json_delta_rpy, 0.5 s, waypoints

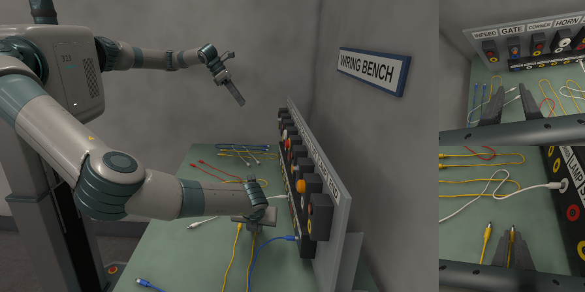R 680 -80 17, 7 58 -81, 99 -12 0, 13. L 611 407 321, 57 0 -82, 1 -100 1, 34. Base. Camera 667 -794 607, -13 91 -38, 99 12 -3

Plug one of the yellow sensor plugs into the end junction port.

{"right": {"position": {"x": -1.9, "y": 0.6, "z": 24.4}, "rotation": {"roll": -0.1, "pitch": 0.1, "yaw": -1.7}, "grip": 0.00}, "left": {"position": {"x": 0.3, "y": -0.1, "z": -0.2}, "rotation": {"roll": 0.1, "pitch": 0.0, "yaw": 0.0}}, "base": {"forward": -0.1, "left": 0.0, "turn_left": 0.0}}
